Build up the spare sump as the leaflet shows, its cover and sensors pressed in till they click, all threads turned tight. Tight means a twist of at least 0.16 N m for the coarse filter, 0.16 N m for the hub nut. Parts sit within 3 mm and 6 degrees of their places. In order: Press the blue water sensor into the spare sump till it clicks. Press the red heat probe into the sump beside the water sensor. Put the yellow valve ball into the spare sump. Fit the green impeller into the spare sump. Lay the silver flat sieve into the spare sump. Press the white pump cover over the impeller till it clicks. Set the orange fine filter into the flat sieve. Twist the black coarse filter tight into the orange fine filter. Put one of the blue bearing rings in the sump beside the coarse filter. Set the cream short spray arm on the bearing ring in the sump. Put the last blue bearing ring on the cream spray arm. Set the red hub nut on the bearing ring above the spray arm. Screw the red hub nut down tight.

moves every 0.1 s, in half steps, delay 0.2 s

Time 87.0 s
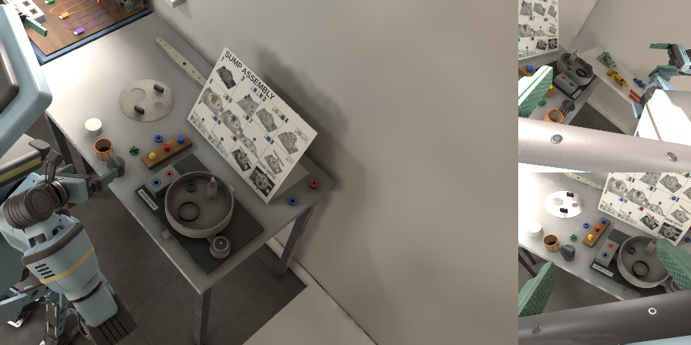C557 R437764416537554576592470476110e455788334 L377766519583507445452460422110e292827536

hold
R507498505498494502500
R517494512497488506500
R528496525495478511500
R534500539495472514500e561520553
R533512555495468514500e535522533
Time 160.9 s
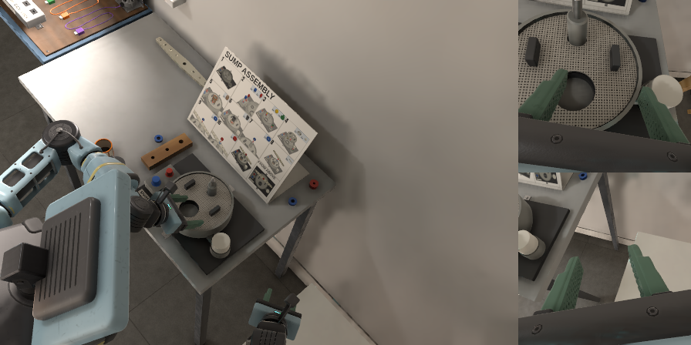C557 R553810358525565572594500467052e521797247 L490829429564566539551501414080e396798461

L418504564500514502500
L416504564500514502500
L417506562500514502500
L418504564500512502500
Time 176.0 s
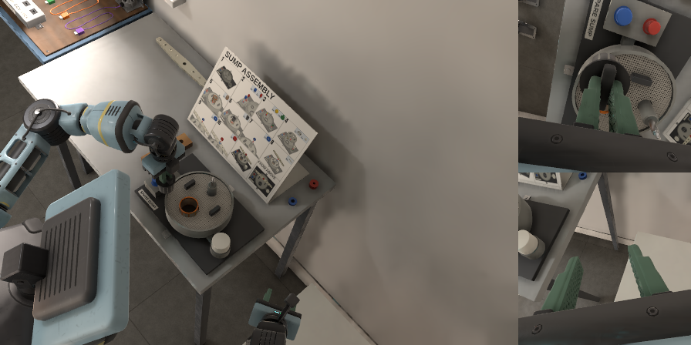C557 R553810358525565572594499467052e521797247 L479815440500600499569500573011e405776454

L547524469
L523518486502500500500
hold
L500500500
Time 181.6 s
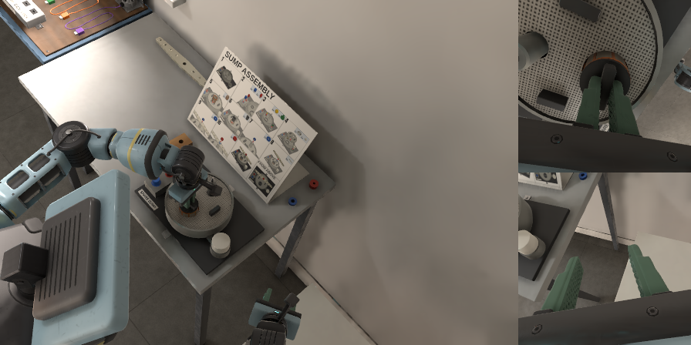C557 R553810358525565572594499467052e521797247 L490833434500600499441500419011e416788450

hold
L502500498500500500500
L502500500500504500500
L502500500500508500500
L500500500500510500500
L500500500500508500500
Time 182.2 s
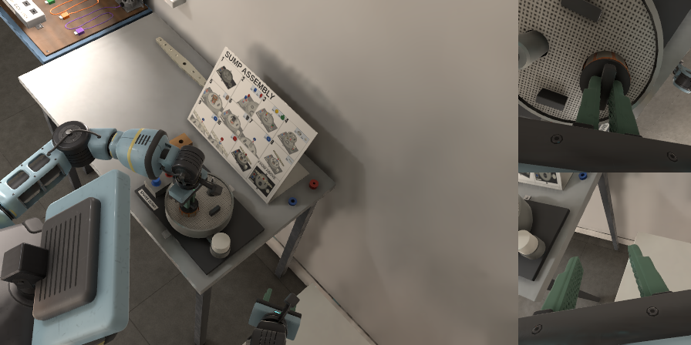C557 R553810358525565572594499467052e521797247 L490833434500600499440500420011e416788450

hold
hold
L502500500500502500514
hold
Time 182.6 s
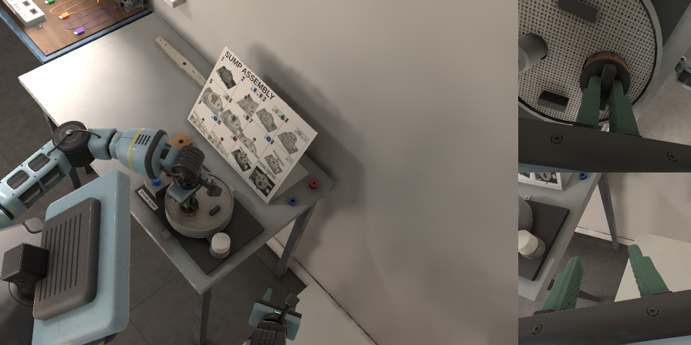C557 R553810358525565572594499467052e521797247 L490833434500600499438500422011e416788450

L500500500
hold
hold
hold
L500484500
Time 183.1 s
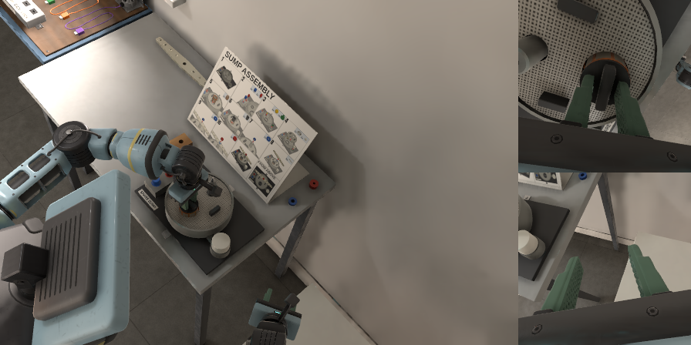C557 R553810358525565572594499467052e521797247 L490833434500600499437500422025e416788450

L496466504500500498500
L484458526493496491500
L471460553486494483500
L459478574482490476500
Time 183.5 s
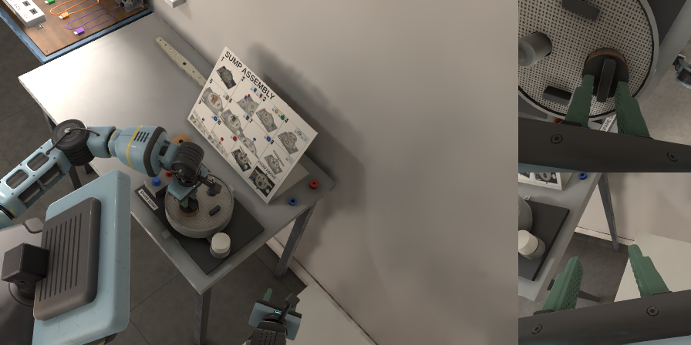C557 R553810358525565572594500467052e521797247 L488826437505600496439500421025e414786451

L455496582481488474527
L454508585481488474500
L454512585481488474500
L454518585483488473500
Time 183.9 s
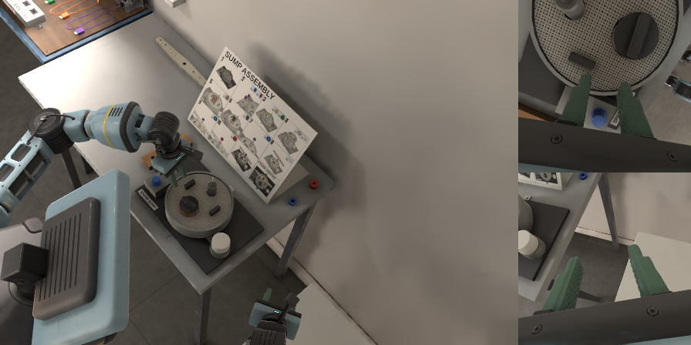C557 R553810358525565572594500467052e521797247 L480825452522596486444500417044e394791462

L454522585486488475500
L453524583486488477500
L454526585488488477500
L455530582490488477500
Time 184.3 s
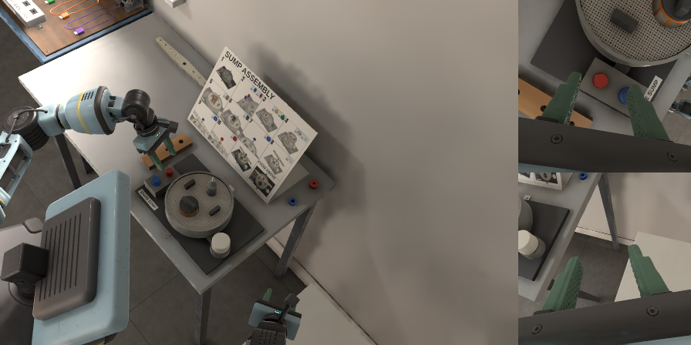C557 R553810358525565572594500467052e521797247 L470829470541588478452500412052e375799467

L455534582490488479500e440522500
L455536582490488479500
L455536582490488479500
L457540580492488479500
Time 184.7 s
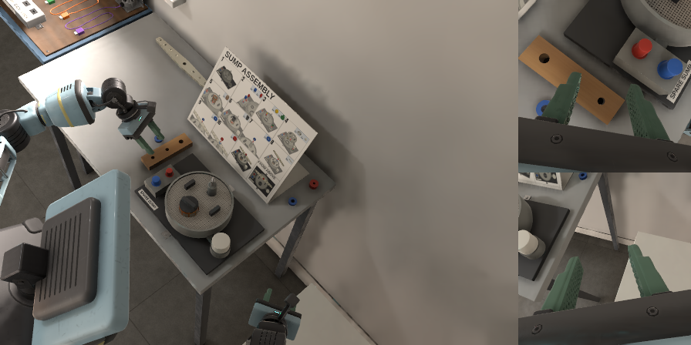C557 R553810358525565572594500467052e521797247 L461835488557578476461501408052e362804467

L461542578492488479500
L472536561494490482500
L482526540495492486500
L492514521497496492500
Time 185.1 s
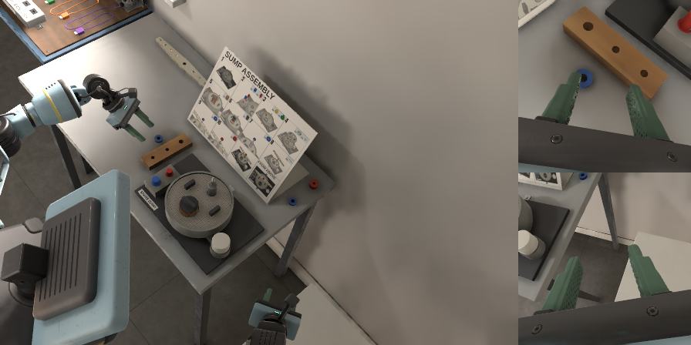C557 R553810358525565572594499467052e521797247 L452844505571566477469501405052e357810465

hold
hold
hold
hold
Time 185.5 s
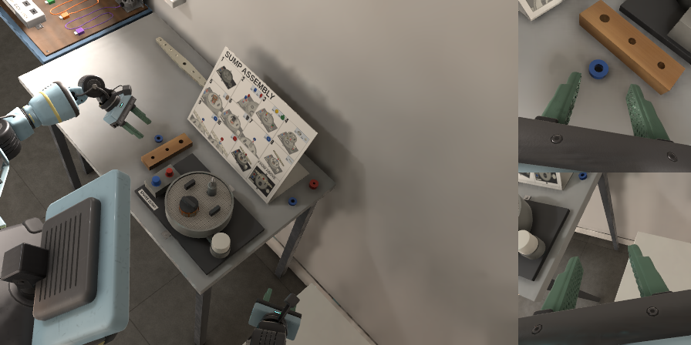C557 R553810358525565572594499467052e521797247 L451845507573564478470501405052e357812465

L516508503
L532518503
L544528498498500500500
L543534492
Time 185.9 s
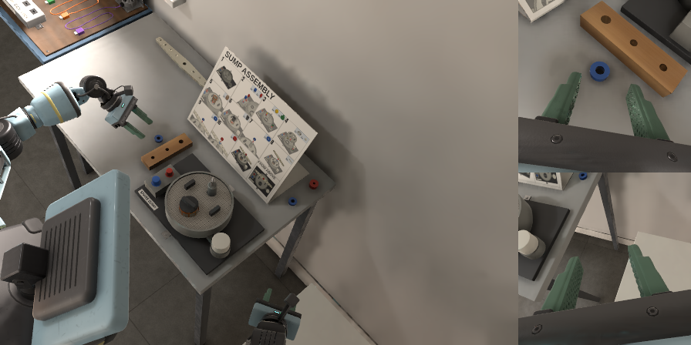C557 R553810358525565572594499467052e521797247 L455847507573565478470501405052e360813465

L535532491
L525524492
L514512495
L506504497
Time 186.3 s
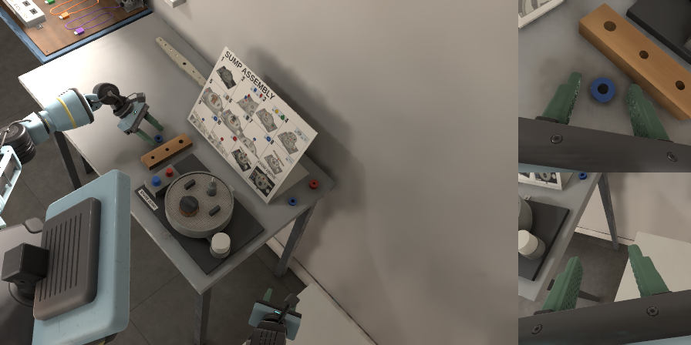C557 R553810358525565572594499467052e521797247 L462853506573564477470500405052e367816465

hold
L500500502500500500460
L500500500500500500460
L500500500500500500460
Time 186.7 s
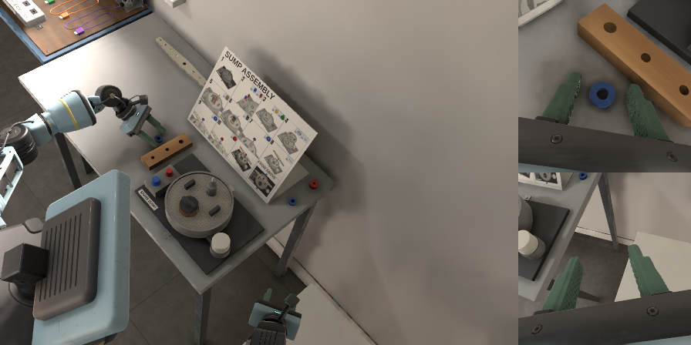C557 R553810358525565572594499467052e521797247 L463854505573564477470500404050e368816465

L498500500500500500465
hold
L500500500
hold
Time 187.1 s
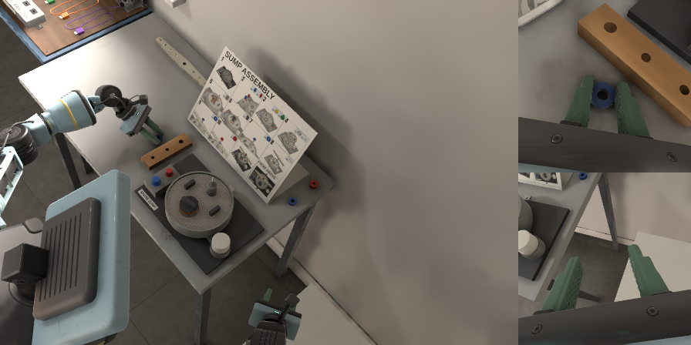C557 R553810358525565572594500467052e521797247 L463854505573564477470500405025e368816465

hold
L500482500
L502462498
L511436485502496500500
L523422468500494500500
L538422450500492500500
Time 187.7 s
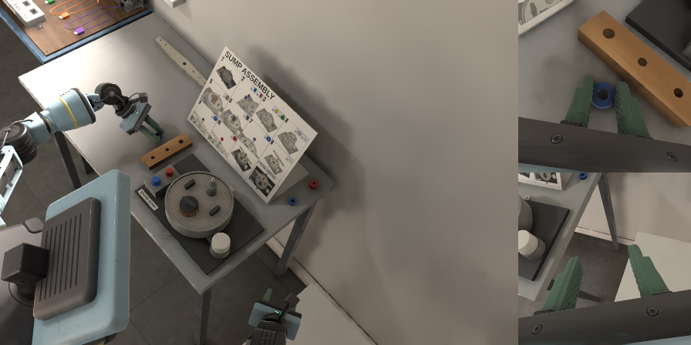C557 R553810358525565572594499467052e521797247 L463848505573564478471500404025e366813465

L550434435500488498500e490470505
L555446427500486498500
L557448424500486500500
L559452422500488500500
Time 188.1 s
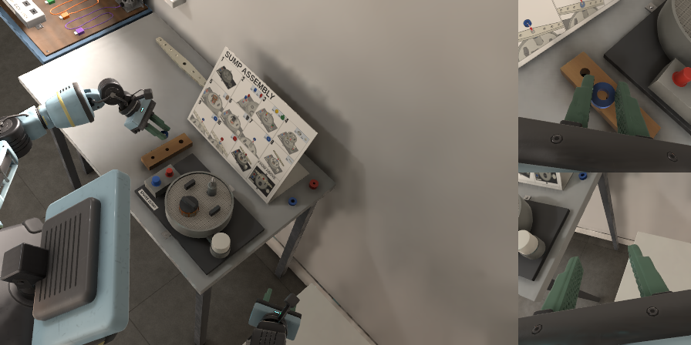C557 R553810358525565572594500467052e521797247 L472833493575564483478500402025e364807466

L561450422500488500500
L559452424500486498500
L559452424500486498500
L561454424500486498500
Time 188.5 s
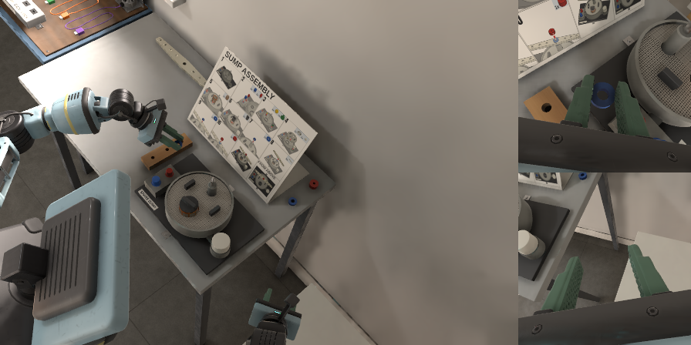C557 R553810358525565572594499467052e521797247 L485823476576564490487500401025e371802467

L563456424500486500500e564468492
L567466421500486500500e571468487
L565478426500484500500e569474486
L553496441498486500500
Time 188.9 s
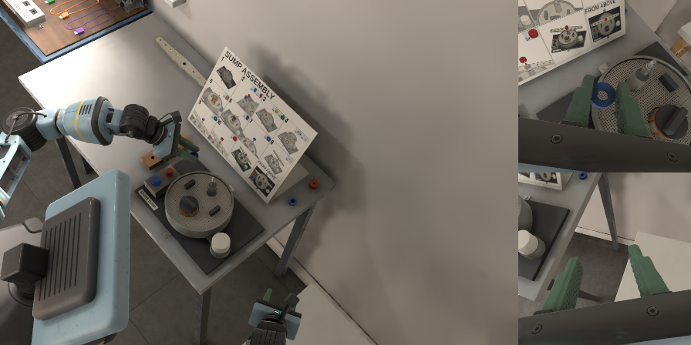C557 R553810358525565572594499467052e521796247 L500813458577564499499501400025e384796465

L536506460498490500500
L518506482500494498500
hold
hold
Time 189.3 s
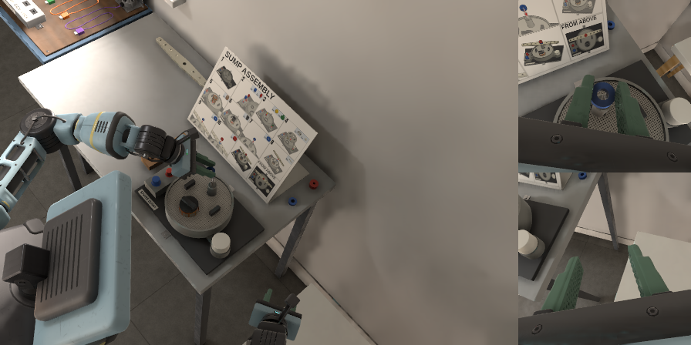C557 R553810358525565572594499467052e521797247 L508813449576564505506500400025e393794462

L500500500
hold
L502504498
L502508498
L504512498
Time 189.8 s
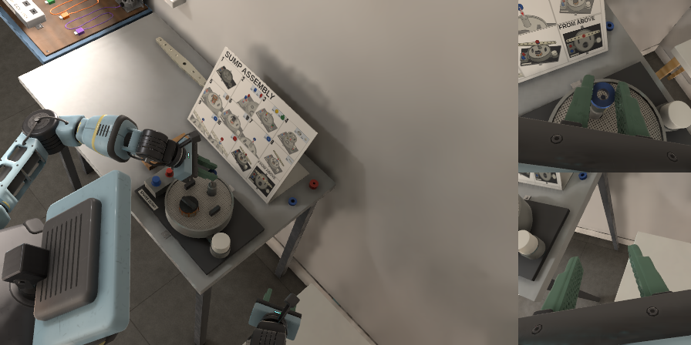C557 R553810358525565572594500467052e521797247 L508813449577564505507500400025e394795462

L504510498
L502510498
L502510498
L500512500
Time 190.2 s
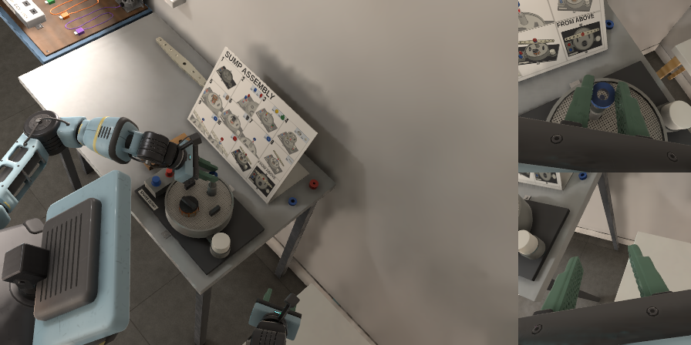C557 R553810358525565572594500467052e521797247 L509816448577564505507500400025e394796462

L500512500
L500512500
L500510500
L500510500
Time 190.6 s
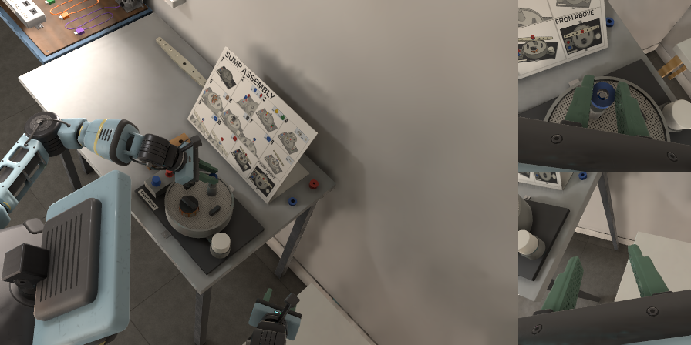C557 R553810358525565572594499467052e521797247 L509818448577564505507500400025e394797462

L500510500
L500512500
L500512500
L500512500
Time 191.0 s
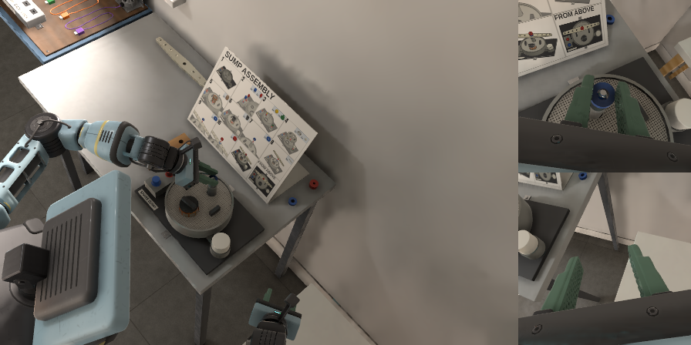C557 R553810358525565572594499467052e521797247 L509820448577564505506500400025e394798462

L500510500
L500512500
L500512500
L500512500
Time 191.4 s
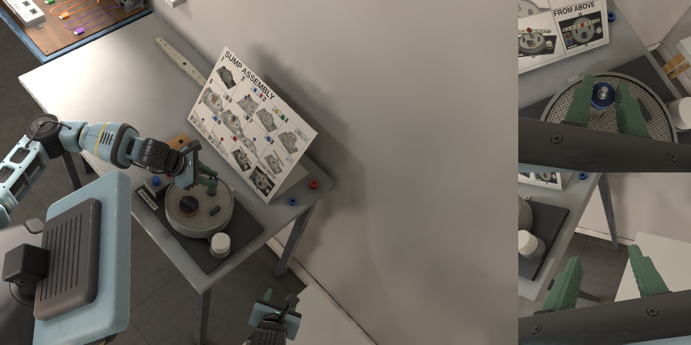C557 R553810358525565572594499467052e521797247 L509823448577564505507500400025e394800462

L500510500
L500510500
L500510500
L500512500
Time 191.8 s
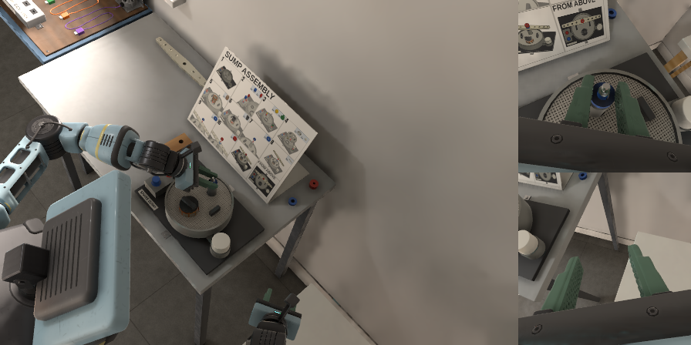C557 R553810358525565572594499467052e521797247 L509825448577564505507500400025e393801462

L500512500
hold
L500500500500500500500
hold
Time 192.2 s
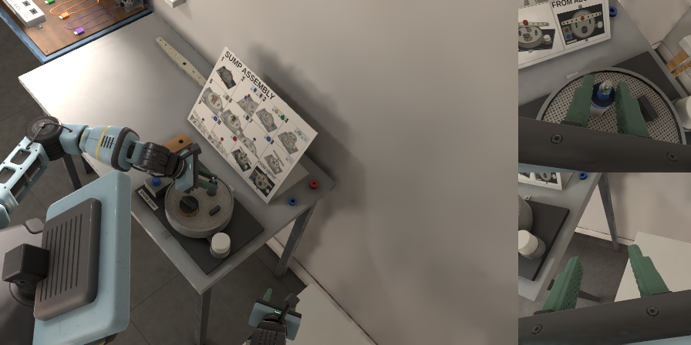C557 R553810358525565572594499467052e521797247 L509827448577563505507500400025e393802462

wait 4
L500500500500500500516
hold
hold
hold
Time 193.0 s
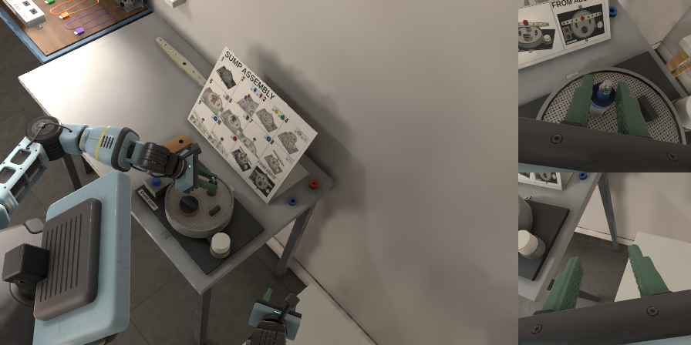C557 R553810358525565572594499467052e521797247 L509827448577564505507500400038e393802462

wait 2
L494484499500500502500
L482466498500502502500
L448462501500508500500
L414472506500512502500
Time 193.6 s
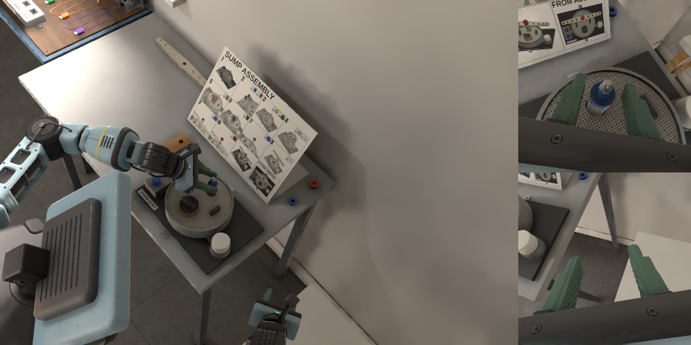C557 R553810358525565572594500467052e521797247 L508824448577564505506500400041e392800463

L398478509500512502500
L397482512500512502523
L395488516500514502500
L393490520500514502500e392490500
